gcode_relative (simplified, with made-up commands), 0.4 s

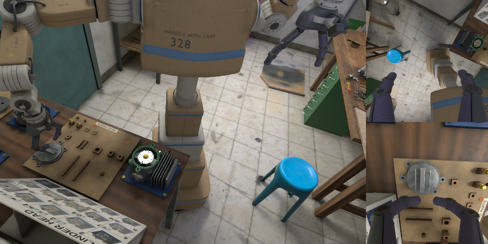R 312 -542 68, 0 1 -100, -90 45 1, 22, tips 0 -20 130, 0 19 131. L 345 219 485, 0 0 -100, 0 -100 0, 126, tips 0 75 146, 0 -74 147. Base. Camera 841 -165 790, -66 14 -74, 9 99 10

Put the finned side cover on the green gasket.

T1 G91 G1 X-1.7 Y-25.4 Z-19.0 A-0.3 B-0.4 C-0.1 S22.5
T2 G91 G1 X0.1 Y0.0 Z0.0
